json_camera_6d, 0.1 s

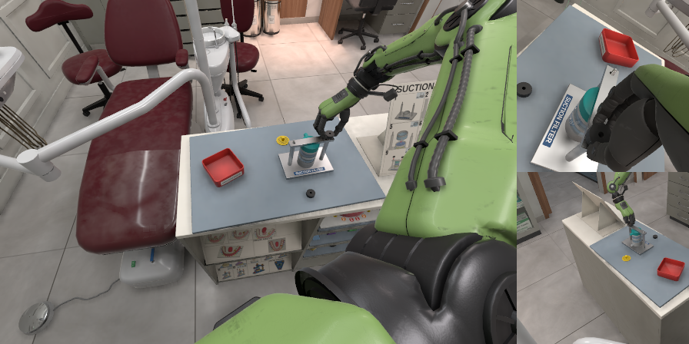R 222 -120 707, 8 64 77, -99 13 0, 18, tips 16 29 124, 23 64 124, 6 61 124, -10 41 60. Base. Camera 652, 0 -59 -81
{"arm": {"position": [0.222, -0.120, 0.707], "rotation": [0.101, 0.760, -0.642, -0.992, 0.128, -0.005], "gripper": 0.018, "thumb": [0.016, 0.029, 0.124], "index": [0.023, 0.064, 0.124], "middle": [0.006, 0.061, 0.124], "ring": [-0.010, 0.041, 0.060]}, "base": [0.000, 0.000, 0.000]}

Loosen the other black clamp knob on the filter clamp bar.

{"arm": {"position": [0.221, -0.120, 0.707], "rotation": [0.395, 0.718, -0.574, -0.914, 0.373, -0.161], "gripper": 0.004, "thumb": [0.016, 0.044, 0.120], "index": [0.023, 0.058, 0.123], "middle": [0.006, 0.056, 0.122], "ring": [-0.010, 0.042, 0.057]}, "base": [0.000, 0.000, 0.000]}
